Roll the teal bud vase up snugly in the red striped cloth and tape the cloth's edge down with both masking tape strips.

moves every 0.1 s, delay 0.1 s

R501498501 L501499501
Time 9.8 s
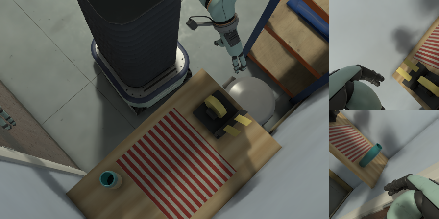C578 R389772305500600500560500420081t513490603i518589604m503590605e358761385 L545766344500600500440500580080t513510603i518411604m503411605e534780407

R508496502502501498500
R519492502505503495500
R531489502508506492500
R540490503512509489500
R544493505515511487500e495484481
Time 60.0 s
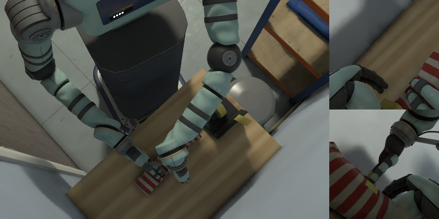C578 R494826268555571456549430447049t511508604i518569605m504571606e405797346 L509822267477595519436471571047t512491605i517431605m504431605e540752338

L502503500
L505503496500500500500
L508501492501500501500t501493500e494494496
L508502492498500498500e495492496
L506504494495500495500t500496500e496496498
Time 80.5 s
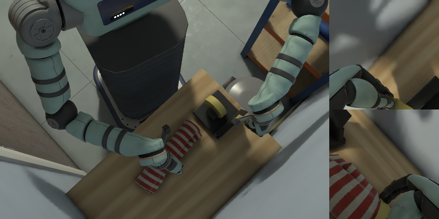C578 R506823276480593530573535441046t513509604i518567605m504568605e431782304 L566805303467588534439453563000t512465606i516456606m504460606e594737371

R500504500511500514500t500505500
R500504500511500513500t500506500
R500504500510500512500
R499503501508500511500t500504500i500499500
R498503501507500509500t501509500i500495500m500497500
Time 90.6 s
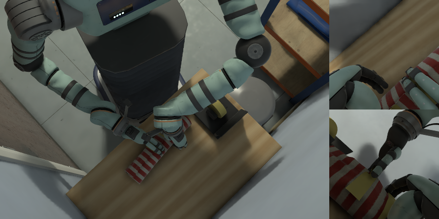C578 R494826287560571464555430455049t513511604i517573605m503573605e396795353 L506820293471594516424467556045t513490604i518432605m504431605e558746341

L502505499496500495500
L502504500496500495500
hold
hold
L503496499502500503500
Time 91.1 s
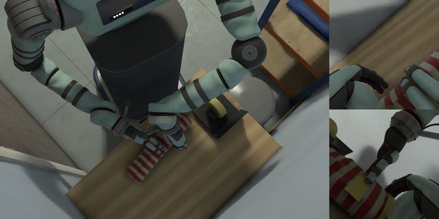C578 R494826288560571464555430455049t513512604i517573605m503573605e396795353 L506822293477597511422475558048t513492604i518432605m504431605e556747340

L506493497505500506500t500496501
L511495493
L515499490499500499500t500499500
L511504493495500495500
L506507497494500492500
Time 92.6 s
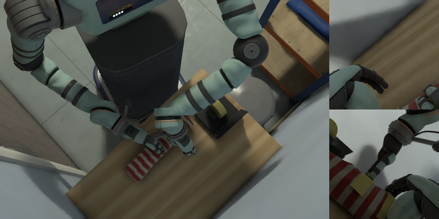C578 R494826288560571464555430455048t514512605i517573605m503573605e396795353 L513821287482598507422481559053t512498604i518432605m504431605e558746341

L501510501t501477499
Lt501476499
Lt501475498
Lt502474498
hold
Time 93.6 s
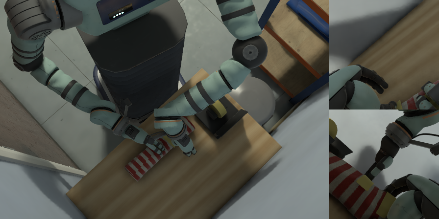C578 R494826288560571464555430455046t514515604i517573605m503574606e396795353 L514824287484598506421483559026t514471602i518432605m504431605e556748341

Lt499517502
Rt500516497 Lt499518502
Lt499517501
Rt501513498i500489500m500492499 Lt499516501
Rt501507499i500493500m500493499 Lt499516500
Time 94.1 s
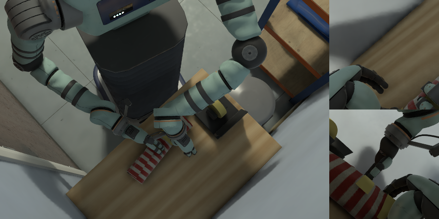C578 R494826288560571464555430455046t511514604i518572605m503574606e395795353 L514824287485599505421485559039t513483604i518432605m504431605e556747341

Rt502505500i500494500m500494499 Lt500515500
Lt500514500
Lt501511500
hold
Rt503509499i499494500 Lt502506500
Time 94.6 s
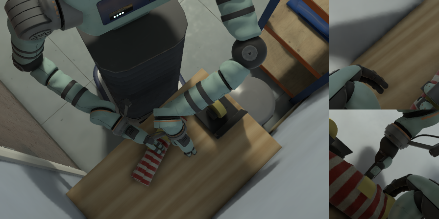C578 R494826288560571464556430455049t510511604i518571605m504574605e396795353 L514824287485599505421484559051t511495604i518432605m504431605e556747341

Rt503511499i499493500m500493499 Lt502504500
Rt503512499i499492500 Lt502503500
Rt503513499 Lt502502500
Rt503515498i500491499m500492499 Lt503501500
Rt503516498i500490499 L501497500t503500500
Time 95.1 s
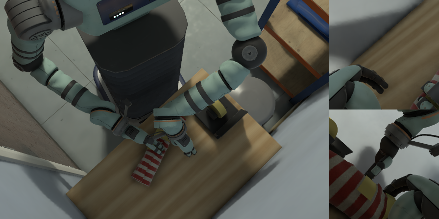C578 R494826288560571464555430455049t510511604i518571605m504574605e396795353 L514824287485599505421484559050t512495604i518432605m504431605e556747341

L503494499t503505500i500494500m500494500
R502499500t503510499i500493500m500494499 L505488499t502512499i500489500m500489500
R502498500t502500500i500499500m500498500 L505481500t499513499i500484500m500484500
R502496500t502494500i500503500m500501500 L503476501t498513499i500484499m500484500
R501494500501500501500t501493500i500504500 L500473503502499502500t498507499
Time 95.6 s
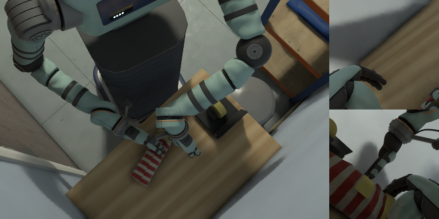C578 R495826287560571464556430455051t512509604i518571605m504573605e396795352 L516816286484599505421484559079t514507604i518415605m504416606e560743340

R499490502504498505500t501493500 L498476504504499505500
R497487504507497509500t500497500 L498482505506498507500
R494487504509496511500 L497487505508497510500
R492488504510496512500 L497490505509496512500
R493490503509496513500 L496491505510496513500
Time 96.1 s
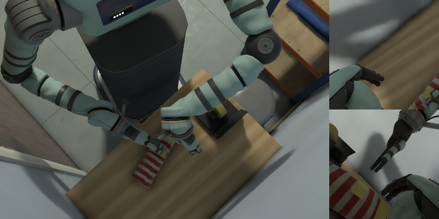C578 R492821289549584477568447450058t513504604i518575605m504574605e387789338 L514807289469594516422465552080t512510603i518411604m504411606e564738341

R495493503508497512500 L496492505510497513500
R497496503505498507500 L497492506510497513500
L497492506510496512500
L497493505508497510500
L498495504506498508500
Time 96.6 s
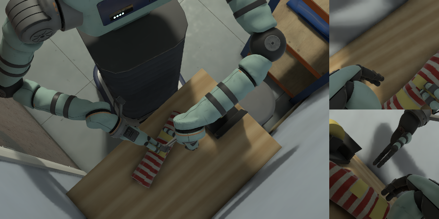C578 R490819289539591485575459448058t513504604i518575605m504574605e385786330 L511803291447580529430440539080t512510603i518411604m504411606e566739343

L499496503
hold
L500499501500500500500
R501498501
R502498500
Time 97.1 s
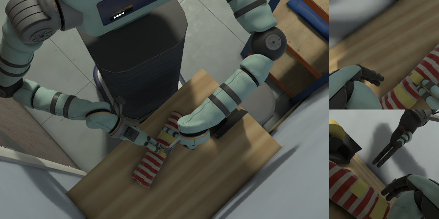C578 R490819289539591485575459448058t513504604i518575605m504574605e385786330 L510803292444577531432436536080t512510603i518411604m504411606e567739343

R506500497
R510502494
R511505493
R509507494
R504507498
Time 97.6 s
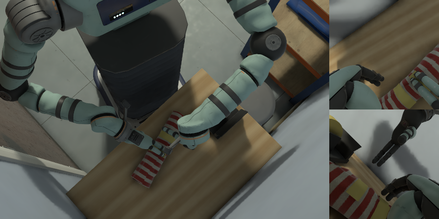C578 R494822286539591486575459449058t513504604i518575605m504574605e390787327 L510803292444577531432436536080t512510603i518411604m504411606e567739343

R500507501
R499506502
R499504502
R499503502
Ri499499500
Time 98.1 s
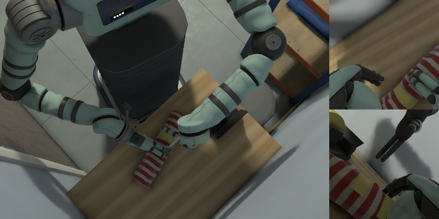C578 R494825286540591485575459449060t513504604i518576605m504577605e390788328 L510803292444577531432436536080t512510603i518411604m504411606e567739343

Rm500497500
hold
Ri500498501m500496501
hold
R500501501
R499502501i500498500m500495500
Ri500497500
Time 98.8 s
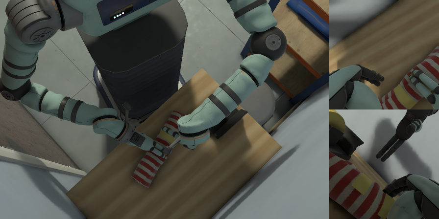C578 R494826286540591485575459449060t513504604i518576606m504577606e390788328 L510803292444577531432436536080t512510603i518411604m504411606e567739343

hold
Rm500495500
R500499501t500496500i500502500m499499500
R501494501501500501500t500492500i500507500m499504500
R502488502501500502500i500508500m499506500
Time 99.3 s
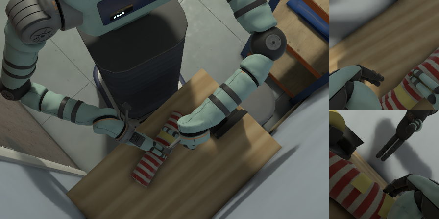C578 R494825286539591486575459448063t513501605i518577606m503576605e390788328 L510803292444577531432436536080t512510603i518411604m504411606e567739343

R505486504501499502500m500506500
R509489508502498503500m501504500
R515496514502498504500
R519503519502498503500
R517507518502498503500
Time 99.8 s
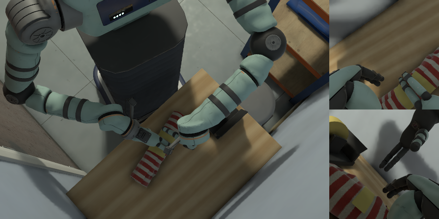C578 R500822292535593490579465449074t513496604i518583605m504582606e395789326 L510803292444577531432436536080t512510603i518411604m504411606e567739343

R513509514501497502500t500504500i500497500m500497500
R507507507t500509500i500492500m500492500
R502503502t500512500i500489500m500489500
R499501500t500511500i500489500m500488500
R499500501t500511500i500489500m500488500
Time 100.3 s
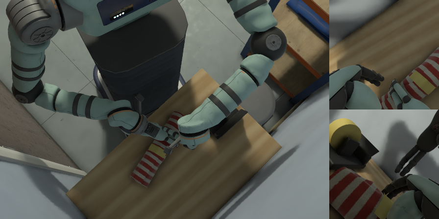C578 R504826295533594492581467451054t513506605i518573606m504572606e399791327 L510803292444577531432436536080t512510603i518411604m504411606e567739343

Rt500501500i500500499m500499500
Rt500508500i500497500m500498500
Rt501516499i500492500m500495499
Rt501521497i500488499m500493498
Rt501521497
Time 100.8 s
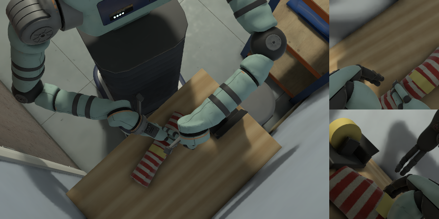C578 R504826295533594492581467451051t513508605i518571606m504571605e398791327 L510803292444577531432436536080t512510603i518411604m504411606e567739343

hold
Rt501521497i499487499m500492499
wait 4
R501499501
hold
R501499501
hold
hold
R501499500t501520497i500487499 L502494501
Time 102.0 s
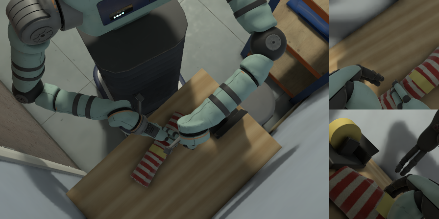C578 R504826295533594492581467451050t513508605i517571605m503571605e399791327 L510802292444577531432436536080t512510603i518411604m504411606e567739343

R502498500t500512499i500494500m500497499 L505489501499501499500
R503497500t500498501i500504501m500506500 L506486501499502499500
R503497500t499489500i500511500m500511500 L507484500499502499500
R502495500500499500500t499486500i500512500m500512500 L508482500499502498500
R501492500i500509499m500507500 L507482500499502498500
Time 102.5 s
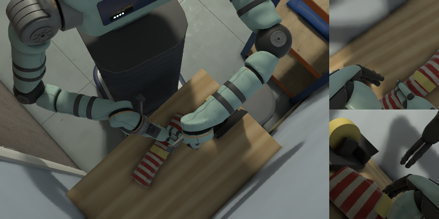C578 R505825294533594492581467451067t513500605i518580606m503580606e400791326 L514796291447579531432438539080t512510603i518411604m504411606e569734344

R499489500t500495499i500503499 L507482500499502498500
R497485501 L507483501499502498500
R494479502500501500500t500501500 L506486501499502499500
R488474503500502500500t500497500i500503500m500504500 L505488501499502499500
R479470504500505500500t500494499i500506499m500507500 L502492501
